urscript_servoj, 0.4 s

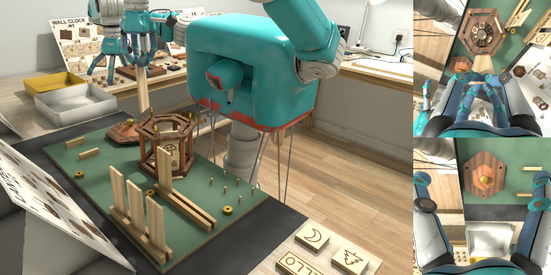R joints 84 70 -55 124 107 -100 118, 364 -240 207, -1 0 -100, 72 -69 -1, 126, tips 0 -94 108, 94 0 109, 0 92 111, -94 0 109. L joints 132 28 -94 77 -47 85 145, 412 -27 306, 1 -1 -100, 25 97 -1, 5, tips 0 9 121, 10 0 121, 0 -10 121, -9 0 121. Torso joints 380. Base. Camera 836 662 524, -61 -63 -48, -73 68 2
servoj([1.4605, 1.2271, -0.9599, 2.1600, 1.8718, -1.7437, 2.0561]) # right
rq_move(0) # right
set_thumb([0.000, -0.094, 0.108]) # right
set_index([0.094, 0.000, 0.109]) # right
set_middle([0.000, 0.092, 0.111]) # right
set_ring([-0.094, 0.000, 0.109]) # right
servoj([2.3099, 0.4847, -1.6478, 1.3373, -0.8184, 1.4790, 2.5328]) # left
rq_move(245) # left
set_thumb([0.000, 0.009, 0.121]) # left
set_index([0.010, 0.000, 0.121]) # left
set_middle([0.000, -0.010, 0.121]) # left
set_ring([-0.009, 0.000, 0.121]) # left
set_torso([0.380])
set_base([0.000, 0.000, 0.0000])

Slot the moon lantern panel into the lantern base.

set_index([0.095, 0.000, 0.109]) # right
set_middle([0.000, 0.094, 0.109]) # right
set_ring([-0.095, 0.000, 0.109]) # right
servoj([2.2687, 0.4825, -1.6712, 1.4192, -0.8558, 1.3933, 2.5597]) # left
rq_move(255) # left
set_thumb([0.000, -0.013, 0.104]) # left
set_index([-0.024, 0.000, 0.090]) # left
set_middle([0.001, 0.024, 0.090]) # left
set_ring([0.023, 0.000, 0.093]) # left
set_base([0.000, 0.000, 0.0002])
